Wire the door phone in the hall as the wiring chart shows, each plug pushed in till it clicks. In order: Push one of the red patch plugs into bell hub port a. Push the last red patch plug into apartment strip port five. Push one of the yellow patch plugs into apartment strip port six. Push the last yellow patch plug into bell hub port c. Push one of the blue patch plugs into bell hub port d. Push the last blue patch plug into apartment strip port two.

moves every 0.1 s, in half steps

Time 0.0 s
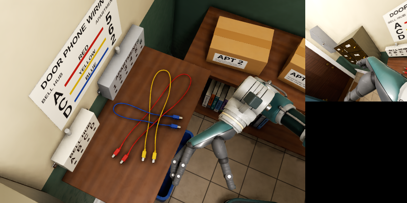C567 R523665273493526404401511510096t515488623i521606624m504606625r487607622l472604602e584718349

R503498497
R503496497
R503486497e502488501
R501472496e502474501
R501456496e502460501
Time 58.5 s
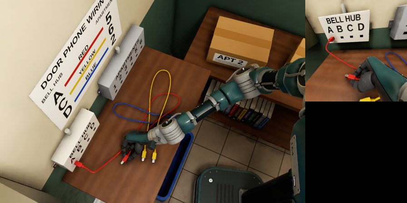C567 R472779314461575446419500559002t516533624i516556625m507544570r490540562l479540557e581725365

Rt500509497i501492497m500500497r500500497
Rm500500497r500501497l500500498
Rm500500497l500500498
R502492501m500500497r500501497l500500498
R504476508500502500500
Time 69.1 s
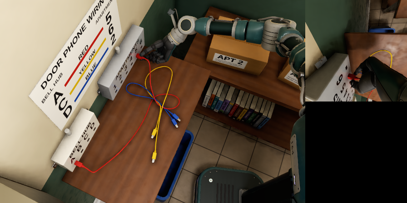C567 R487756412409506458504600505009t515530624i515563626m507545564r490543556l478541551e601701396

Rt500495500i500507499m500499507r500498506l501498505
Ri500503500m500499504r500499504
Rm500499507r500499506
Rm500500505r500499505l500500502
Ri500499500m499500505
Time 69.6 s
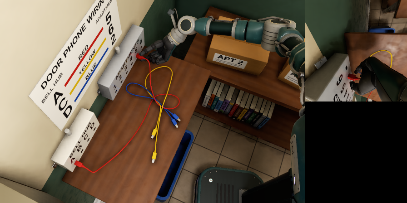C567 R487756412409506458504600505015t515526624i515568625m507543572r490540564l478539557e600701396

Rr500500502l500500502
Rr500500501
R504498499l501500502
R518496504
R535492509502498501500e525486508
R553480513510494503500e544474514
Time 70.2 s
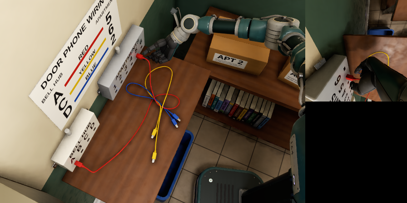C567 R491755413410506457504600505015t515526624i515568625m506543574r490540566l479539559e603700396

R560470509519488506500
R552464488529480507500
R537462464537472510500
R523464444540468513500
R513470435540466513500
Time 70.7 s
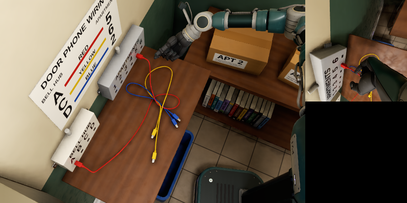C567 R502747406420514442492594533015t515526624i515568625m506543574r490540566l479539559e616691400

R507474427539466515500
R504478423537466514500
R502484418535464516500
R498486415535464516500e499492504
R499492413533464515500e497494503
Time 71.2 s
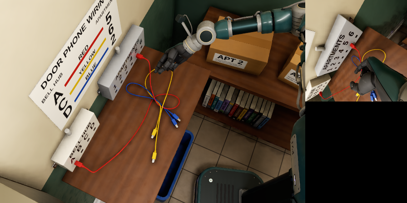C567 R502743386439526425466577555015t515526624i515568625m506543574r490540566l479539559e619687401

R498494411533464515500e492498504
R496498410532464517500e487508500
R494500410530464516500
R494504410530462516500
R494508410530462518500
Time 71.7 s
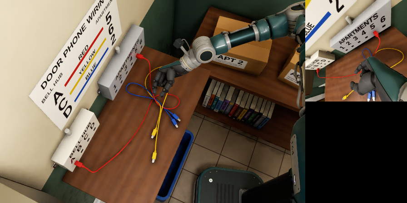C567 R502744363460541418438554557015t515526624i515568625m506543574r490540566l479539559e616689401

R494512410530464518500
R494516410530464518500
R494520410530464518500
R493524411529464520500
R493530411529464520500
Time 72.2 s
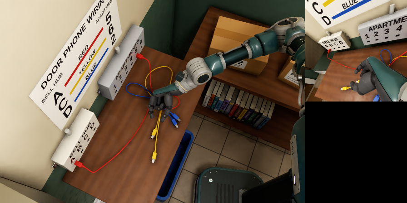C567 R500750341479557421414528543015t515526624i515568625m506543574r490540566l479539559e610700395

R495538414529466520500
R494546416529466520500
R495552418529468522500
R497558427523474518500
R497560438518480514500
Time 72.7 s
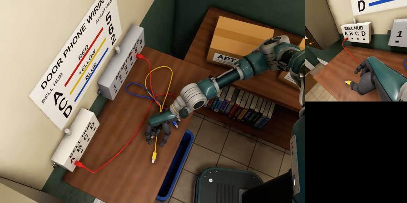C567 R499764321488572431402504521015t515526624i515568625m506543574r490540566l479539559e602712386

R497554459512486508500
R500544475507492504500
R500530487503498503500
R502516494
R503506497
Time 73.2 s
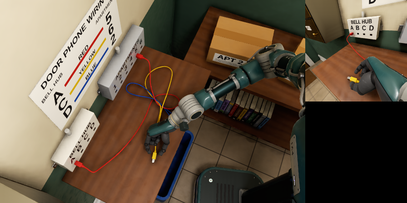C567 R499773317489574434401500516015t515526624i515568625m506543574r490540566l479539559e599717381

R503502499
hold
hold
hold
R501504498500504500500
R499512497500508500500
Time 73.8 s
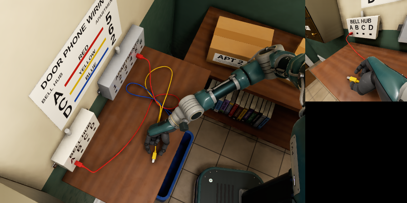C567 R499774317488574434402500518015t515526624i515568625m506543574r490540566l479539559e600717380

R501522498
R501524498
R500522500
R501516498
hold
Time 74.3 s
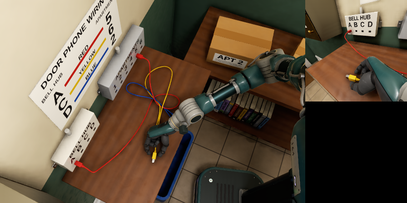C567 R498778317486575435402499520015t515526624i515568625m506543574r490540566l480539559e600719377

Rl499500501
hold
hold
Rt500502500i500497500
Rt500504500i500495500
Rt500504500
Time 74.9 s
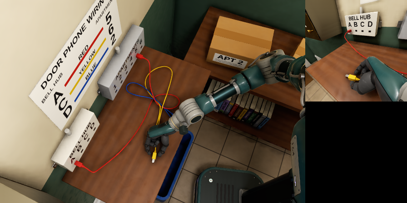C567 R498778317486575435402499520011t515529624i515565626m506543574r490540566l479539559e600720377

Rt500504500i500495500
Rt500504500i500495500
Ri500495500
Rt500504500i501494500
Rt500504500i501494500
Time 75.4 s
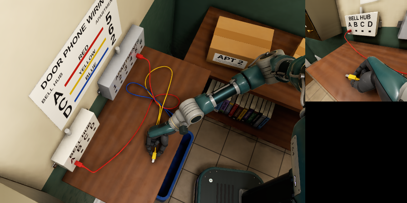C567 R498778317486575435402499520004t515533624i516559626m506543574r490540566l479539559e600720377

Rt500503499i501495498
Rt501511496i502489495m500500498r500500498l500501499
Rt502518493i503482492m501500497r500500497l500500497
Rt502520493
Ri503482493m500500497r500500497l500500498
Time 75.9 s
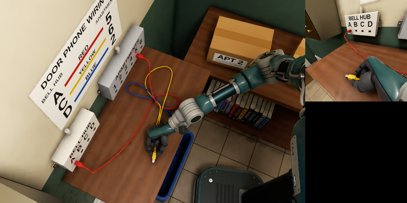C567 R498778317486575435402499520001t515534624i517557625m507543571r490540563l479539556e600720377

Rm500500497r500500497l500501498
Rm500500497l500501498
Rm500500497r500500497l500501498
hold
Rt503518494i499481492m500500497r500501497l500501498
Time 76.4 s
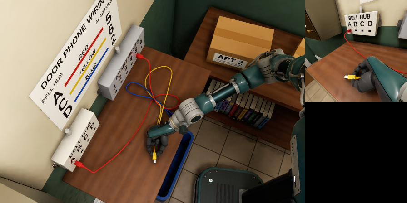C567 R498778317487575435402500520001t515535624i520557626m506544567r490540559l479540553e600719377

R503502499
R504486499t502518494i501480492m500500497
R506466500498502499500t502519493m500501498r500501499l499501499
R507438504495508496500t502516494i503483493m500501498
R511422512492512493500t501510497i500489496r499501499
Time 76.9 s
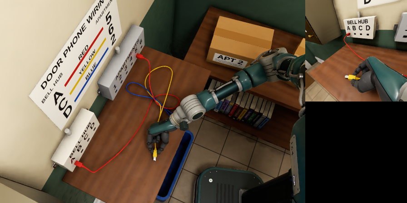C567 R499770318486573433403502523002t514534624i517557626m506545563r490542557l478542551e602719378

R513414530482520490500t502508498i500491497m500501499r499501499
R517416545475528486500
R517426558471534484500t502511497i502489496r500501499
R516436566470534484500t502514496i502487495
R515448570466534482500t501515495i502485494
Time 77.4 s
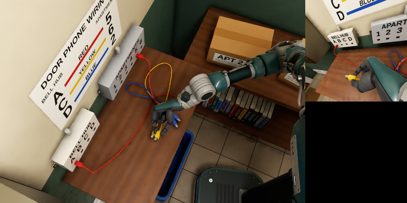C567 R502750332475559423414522545003t515533624i516557625m506545562r490543556l478542551e613713383

R514454574466534482500t502517494i503483493
R513462576466536482500t502519493i503482492
R512470578463534484500t502513496i502487495e534460526
R512478580463534484500t501509498i500492497e529458526
R511482582463534484500i501491497e527462521
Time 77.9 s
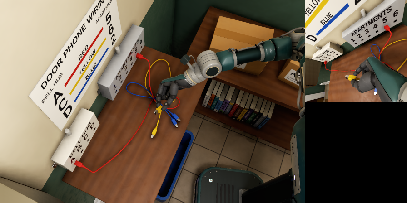C567 R504741353457539418436551558003t514533624i516557625m506545562r490543556l478542551e622704389

R511486582463534484500e525472513
R509490581463532486500
R509496581461532485500
R507500582461532485500
R507504582461532485500
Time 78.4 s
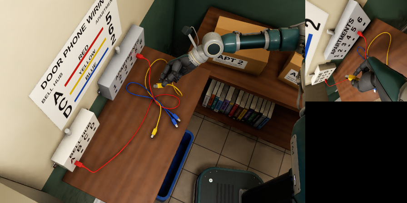C567 R506739375438518424461577551003t514533624i516558625m506545562r490543556l478542551e627699390

R505508582461532485500
R504514579461532485500
R502518578461530485500
R500522578461530483500t501511496i501489496
R497526579463532484500t501510497i501490497
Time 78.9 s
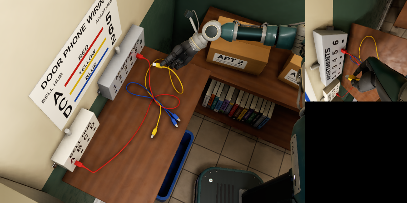C567 R505743396420504440484595528003t514534624i516558625m506545562r490543556l478542551e625701390

R493532578463532484500t501512496i502488496
R488538574463530486500t502514496i503486495
R482542568468526487500t502516495i503484494
R478542560474522489500t502518494i503482493
R474534546484514492500t502519493i502480492
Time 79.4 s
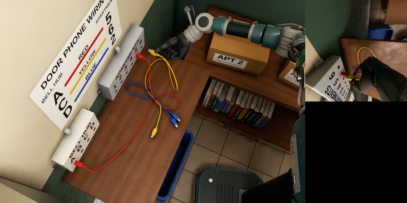C567 R501753415408499460499600502002t514534624i517557626m506545562r490543556l478542551e615705391

R474522529493508496500
R480510515t503517494i503482493
R489502507t502511497i502488496
Rt503508498i502491497
R501498498500500500500t502508498
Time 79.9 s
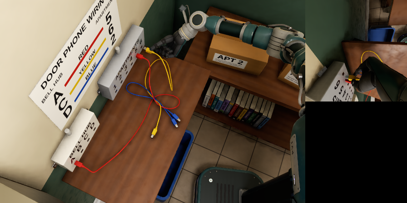C567 R497756419408500462500600500003t514534624i516558626m506545562r490543556l478542551e607706391

hold
Rt501509497
hold
hold
R499500502495498496500
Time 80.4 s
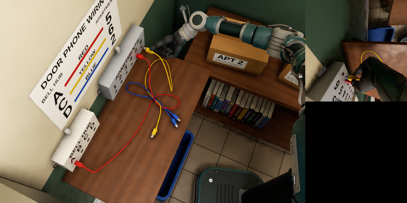C567 R497756419408500462500600500003t513533624i517557626m506545562r490543556l478542551e607706391

R500500506488496492500
R498500508486494491500
R498502506486494491500
R496500505492496493500
R494498504
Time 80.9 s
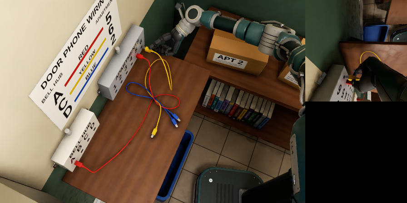C567 R496757421409502458507599490003t513533624i517557626m506545562r490543556l478542551e600705393

R493496502
R491496501
R491496501
R489494501
R489494503
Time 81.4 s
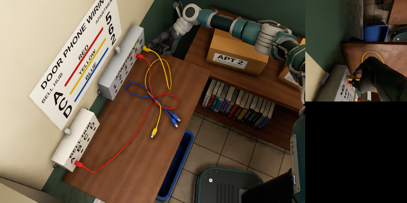C567 R493756422409503458508599490003t513534624i516558626m506545562r490543556l478542551e597704393

R491494503t503511497i501489496
R491494501t504512496i502486495
Rt504514496i503484494
Rt504516495i503483493
Rt504518494i503481492
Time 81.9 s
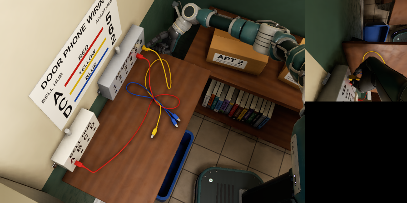C567 R493756423409503458508599490002t513535624i516558626m506545562r490543556l478542551e595704393

Rt504519493i503480491
hold
Ri503480492
hold
hold
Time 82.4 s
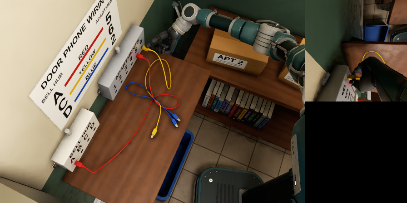C567 R493756422409503458508599489001t514536623i521558626m506545562r490543556l478542551e595704393

R492494499t504520492i499476489
R490492499t504523491i500473487
R488490498t505523491
R486490498
R485490499499502497500t508524490
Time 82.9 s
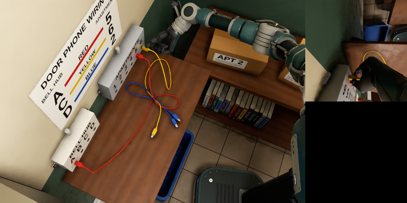C567 R492756423409503458508599490001t512535623i516558626m506545562r490543556l478542551e594704393

R483490501497500495500
R483490501500498500500
R481492500503496509500
R479492499504500512500
R479490499505506510500
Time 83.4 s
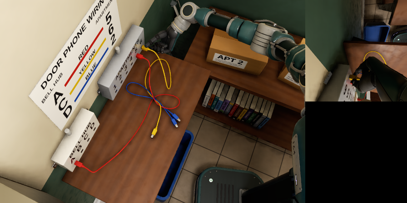C567 R491756423410502457507599491001t513536623i516558626m506545562r490543556l478542551e592704393

R480490498501510503500t505524490
R484488499497508497500
hold
R483488501499496502500
hold
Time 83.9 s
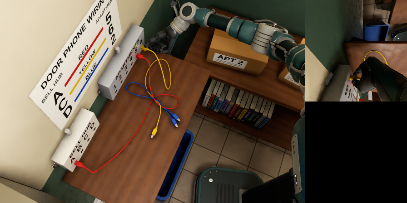C567 R491756423409504458509599489000t511537623i516559626m506545562r490543556l478542551e593704393

hold
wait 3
R489490496
R495492496
R500492494
R502494492
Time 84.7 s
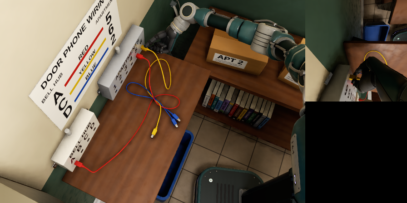C567 R491756423409503458508599489001t512536623i516558626m506545562r490543556l478542551e593704393

R504494493
R504494493
hold
hold
Rt502512496i502486495
Rt499500500i500499500
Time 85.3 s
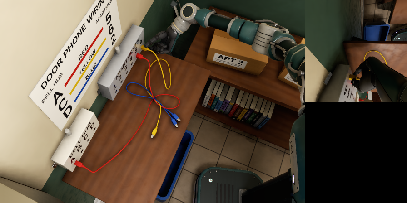C567 R491756423409503458508599490002t513536623i516559626m506545562r490543556l478542551e595704393

Rt500499500i500501500
Rt500498500i500501500
Ri500501499
Rt500497500i500501499
Rt501493500i499507499m500499504r500500503l501498502
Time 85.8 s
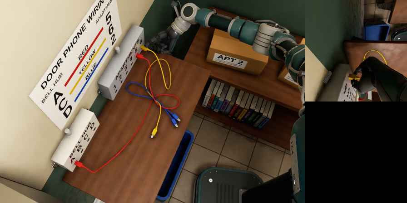C567 R491755423409502458507599489007t513533623i516563626m506545562r490543556l478542551e595704393

Rt501494501i499507499r500499504l501498503
R503498497m500499508r500498507l501498505
Rt501498501i500501500m500500503l500499503
Rm500500502r500500504
Rt501499500m500500502r500500502l500500502
Rr500500502
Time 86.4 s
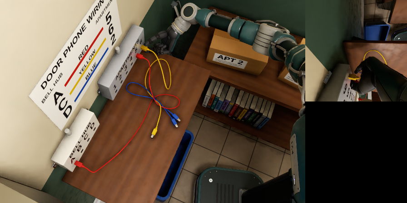C567 R491756423409502458507599489015t515527624i515568625m507544570r490541564l478539557e595704393

Ri500499500
Rm500500502r500500502l500500502
Rm500500502r500499501
Rm500500502
Rm500500502l501500501
hold
R503496497
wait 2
